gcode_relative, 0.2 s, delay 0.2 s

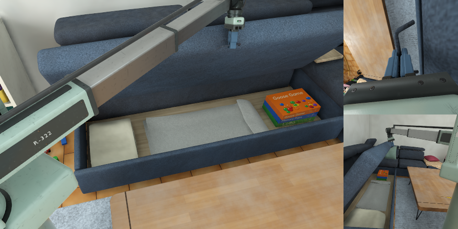R 270 1073 850, 19 -33 -92, -66 65 -37, 8. Camera 601 -7 1485, -37 61 -70, 86 51 -1

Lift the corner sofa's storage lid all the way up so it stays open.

G91 G1 X-1.9 Y2.6 Z8.3 A0.7 B0.5 C-0.1 S27.9
